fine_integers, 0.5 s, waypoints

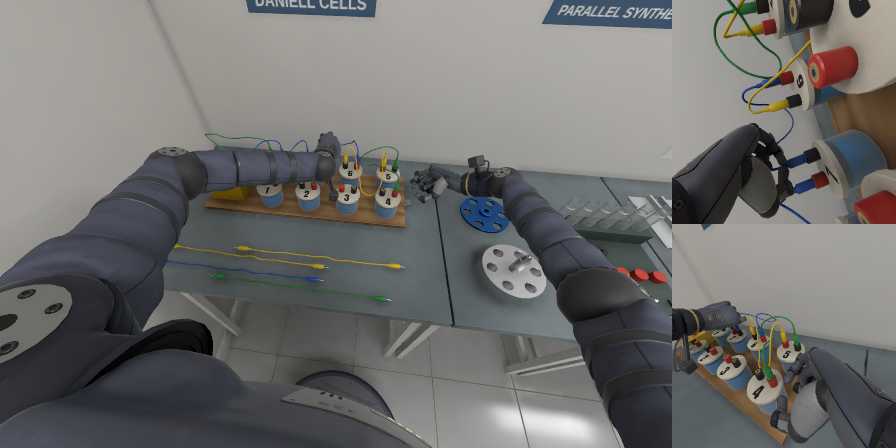R 671 -2 116, -36 66 -66, 88 48 0, 9, tips 18 30 106, 18 64 107, 7 44 74, -10 41 66, -21 39 59. L 735 324 131, 45 78 -44, -87 50 -1, 0, tips 17 -37 105, 19 -53 108, 7 -45 62, -10 -43 56, -22 -42 51. Base. Camera 118 25 645, 56 21 -80, 35 -94 0
67074,-234,11601,-12021,-20302,-5424,913,1777,2985,10605,1769,6409,10744,657,4387,7372,-984,4059,6584,-2101,3943,5946,73549,32372,13104,-10526,18105,6449,0,1670,-3740,10541,1897,-5332,10769,680,-4507,6242,-1001,-4268,5571,-2200,-4222,5082,0,0,0

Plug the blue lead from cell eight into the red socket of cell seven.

67185,-151,11558,-12020,-20334,-5462,987,1772,2981,10603,1811,6464,10730,656,4390,7385,-988,4058,6586,-2072,3946,5957,73008,31501,14448,-10449,18035,6519,911,1736,-2983,10775,1784,-6437,10734,584,-4365,7373,-1001,-4068,6271,-2088,-3894,5867,5,0,1
